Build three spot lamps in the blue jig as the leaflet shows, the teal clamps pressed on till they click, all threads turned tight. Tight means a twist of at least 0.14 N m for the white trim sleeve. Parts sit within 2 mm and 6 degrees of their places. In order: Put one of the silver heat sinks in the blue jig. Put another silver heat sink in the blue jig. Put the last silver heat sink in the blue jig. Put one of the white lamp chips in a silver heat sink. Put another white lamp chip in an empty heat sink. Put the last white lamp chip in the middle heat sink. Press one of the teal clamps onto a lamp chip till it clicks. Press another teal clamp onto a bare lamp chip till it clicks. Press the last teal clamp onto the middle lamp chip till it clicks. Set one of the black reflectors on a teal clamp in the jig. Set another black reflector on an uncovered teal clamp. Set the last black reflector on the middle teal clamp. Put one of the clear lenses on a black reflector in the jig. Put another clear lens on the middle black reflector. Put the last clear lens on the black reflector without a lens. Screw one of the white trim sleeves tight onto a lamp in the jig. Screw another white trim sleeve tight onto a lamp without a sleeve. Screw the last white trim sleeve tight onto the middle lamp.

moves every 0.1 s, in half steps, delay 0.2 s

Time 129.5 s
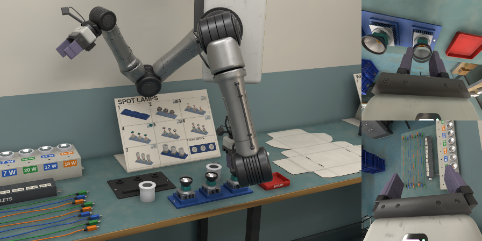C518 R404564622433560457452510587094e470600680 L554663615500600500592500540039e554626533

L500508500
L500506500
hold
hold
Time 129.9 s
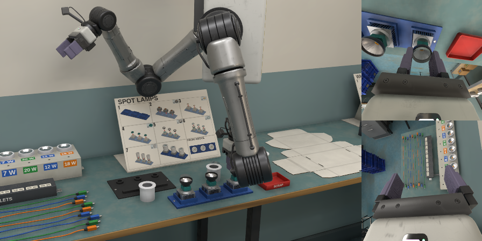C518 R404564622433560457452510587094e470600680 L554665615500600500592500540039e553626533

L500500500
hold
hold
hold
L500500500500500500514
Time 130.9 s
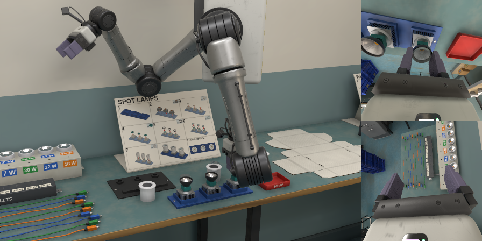C518 R404564622433560457452510587094e470600680 L554665615500600500592500540043e553626533

L500494500
L500480500
L500468500
L500464500
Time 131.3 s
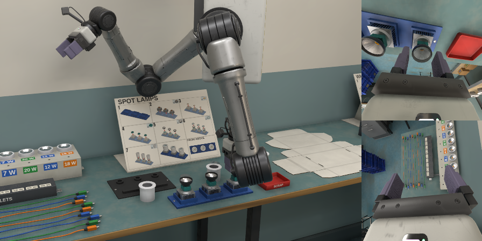C518 R404564622433560457452510587094e470600680 L554663615500600500592500540053e554626533

L500472500
hold
L500496500
hold
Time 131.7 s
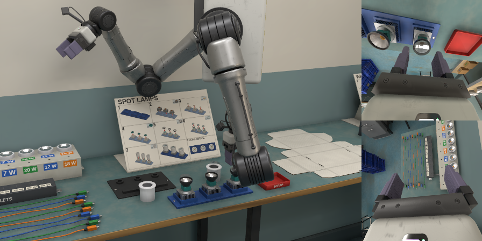C518 R404564622433560457452510587094e470600680 L554658615500600500592500540053e555626534

hold
B499499500
B493496500
B484491500
B473485500
B463479500
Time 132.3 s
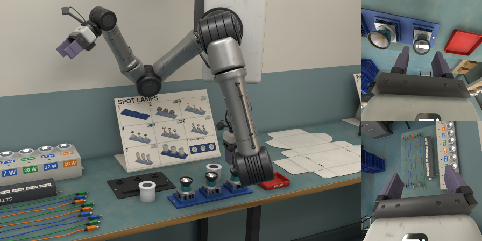C518 R405564622433560457452510587094e471600680 L554657615499600500592500540053e556626535

B455474500
B449470500
B444468500
L503500501 B440466500
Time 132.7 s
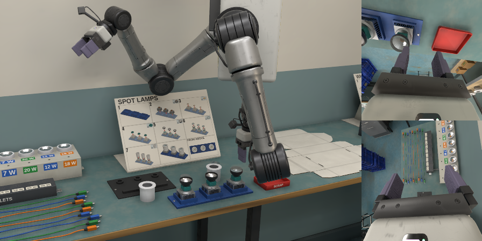C518 R422564630433560457452510587094e491600689 L572657623500600500592500540053e576626544

B438465501
B439465501
B440466500
B444468500
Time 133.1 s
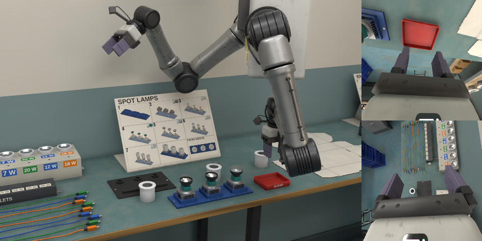C518 R445564640433560457452510587094e511600698 L594657633500600500592500540053e595626552

B449471500
B457475500
B465480500
B474485500
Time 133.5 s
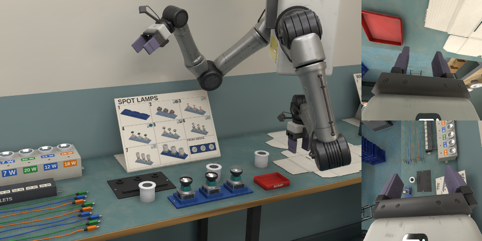C518 R469565651433560457452510587094e535600709 L619657644500600500592500540053e620626563

B484491500
hold
hold
hold
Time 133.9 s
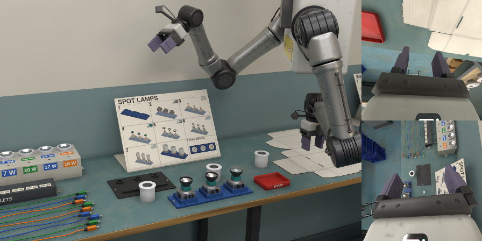C518 R482565657433560457452510587094e548600715 L632657650500600500592500540053e632626569

hold
hold
hold
hold
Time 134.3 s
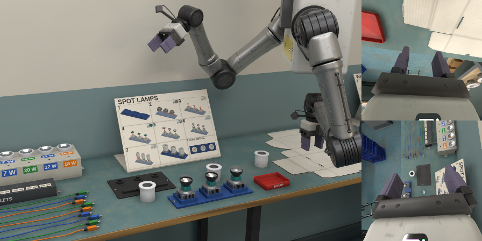C518 R481564656433560457452510587094e547600715 L631657649500600500592500540053e632626569

L478502505
L453504513
L419508521
L401512525
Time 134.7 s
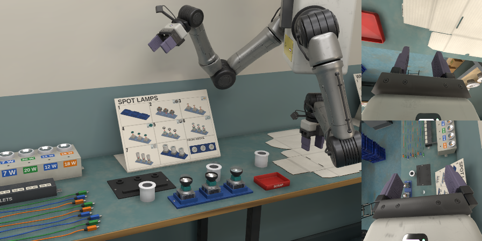C518 R481564656433560457452510587094e547600715 L629658650500600500592500540053e630627570

L390514526
L388514527
L386512528e428514534
L386512528
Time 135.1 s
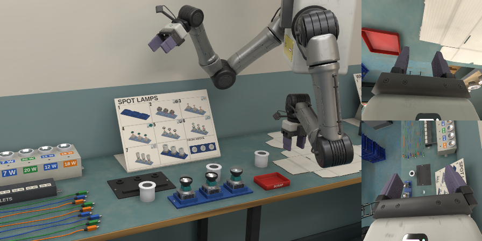C518 R481564656433560457452510587094e547600715 L608660655500600500592500540053e618630576

L386514526
L386514528
L386514528
L388514527
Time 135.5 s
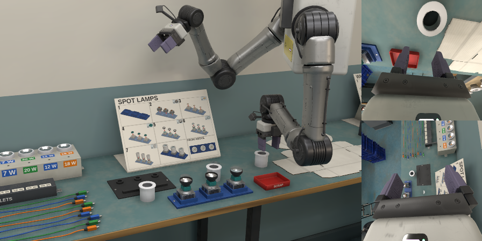C518 R481564657433560457452510587094e547600715 L588663659500600500592500540053e607631581

L388514527
L388514527
L386514528
L392520525
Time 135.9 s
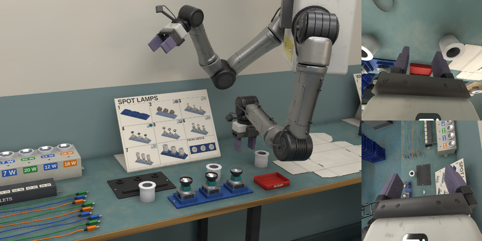C518 R481564656433560457452510587094e547600715 L562666665500600500592500540053e590630591

L414538521
L442554514
L471552505
L490534503
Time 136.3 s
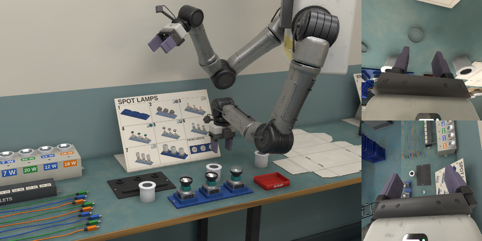C518 R481564657433560457452510587094e547600715 L542672670500600500592500540053e579627598

L500516500
hold
hold
hold
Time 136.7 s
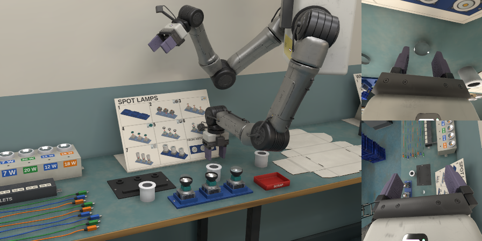C518 R481564657433560457452510587094e547600715 L540678671500600500592500540053e578627599

L501514502
L501528502
L500532500
L500526500
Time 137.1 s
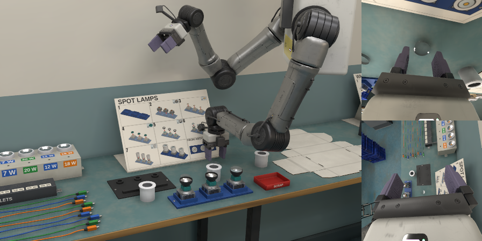C518 R481564656433560457452510587094e547600715 L540680671500600500592500540053e579627599

L500514500
hold
hold
L499500498500500500484
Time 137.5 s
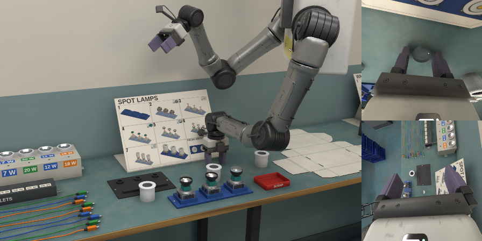C518 R481564657433560457452510587094e547600715 L540684671500600500592500540053e579627600

hold
hold
hold
hold
L500500500500500500496
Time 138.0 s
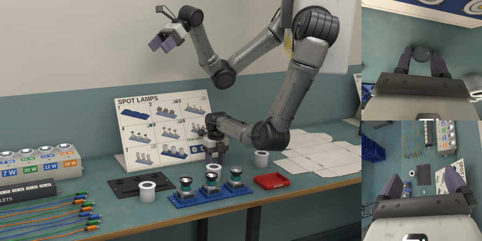C518 R481564656433560457452510587094e547600715 L540684671500600500592500540039e579627600

hold
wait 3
L500476500
L500450500
L499420494
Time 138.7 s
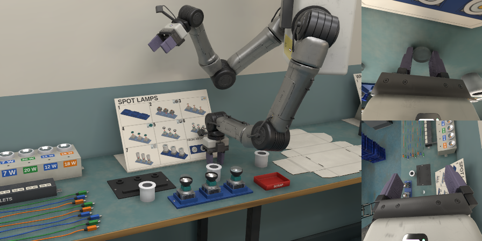C518 R481564656433560457452510587094e547600715 L540684671500600500592500540038e579627600

L498404483
L494410456
L490430427
L485460400
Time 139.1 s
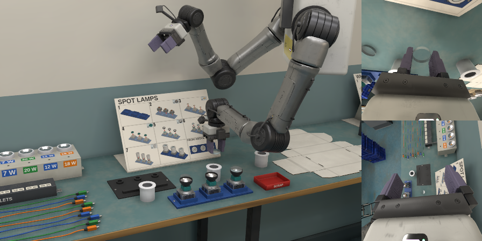C518 R481564657433560457452510587094e547600715 L539665667499600501592500540038e578627595

L485484386
L484498383
L484500383
L483500386
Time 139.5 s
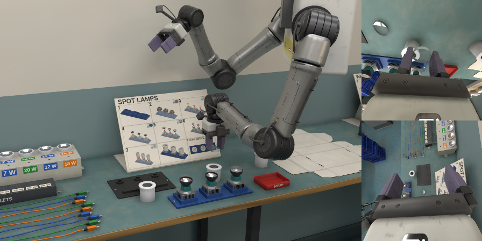C518 R481564657433560457452510587094e547600715 L537660648500600500592500540038e578627582

L484502385
L484502385
L485502386
L485502400
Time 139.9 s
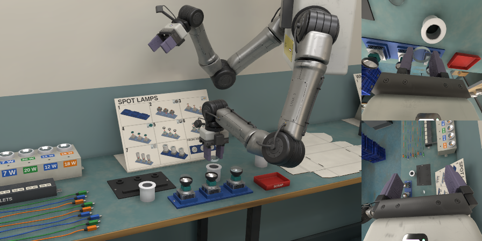C518 R481564657433560457452510587094e547600715 L534660625500600500592500540038e581624561

L487502417
L493508450
L497512477
L500512496
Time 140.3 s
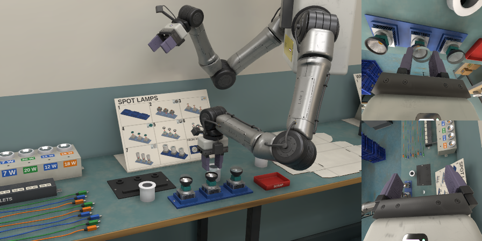C518 R481564656433560457452510587094e547600715 L531660605500600500592500540038e585617543

L500504500
hold
hold
L501502502
L501506502
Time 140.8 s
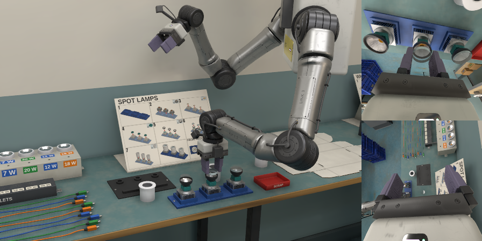C518 R481564656433560457452510587094e547600715 L531662604500600500592500540038e586617543

L500508500
L500510500
L500510500
L500510500
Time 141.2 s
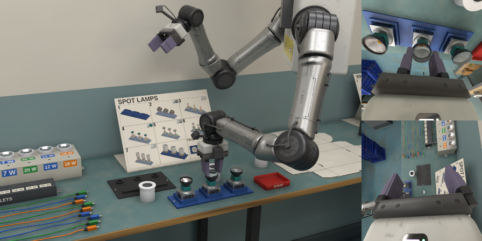C518 R481564656433560457452510587094e547600715 L531663604500600500592500540038e586617543

hold
hold
L500502500500500500515
hold
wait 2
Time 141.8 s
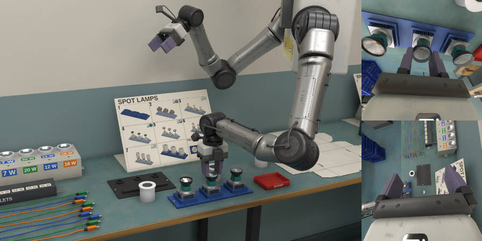C518 R481564656433560457452510587094e547600715 L531664604500600500592500540038e586617543

hold
hold
L498496501
L495482507
